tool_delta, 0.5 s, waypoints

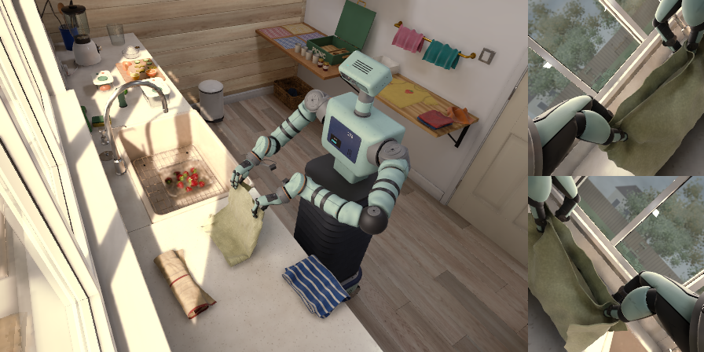R -60 984 1021, -31 91 -26, -70 -41 -59, 0, tips 13 32 105, 19 41 105, 7 41 106. L 25 984 872, -38 91 -14, 86 41 31, 0, tips 12 -33 106, 17 -42 105, 5 -40 105. Base. Camera 2063, 4 67 74, 100 -6 0

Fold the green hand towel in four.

R507444523490500500500t502525489i497486493m498491495 L508556523510500500500t503475489i499515493m500506497 B500500500
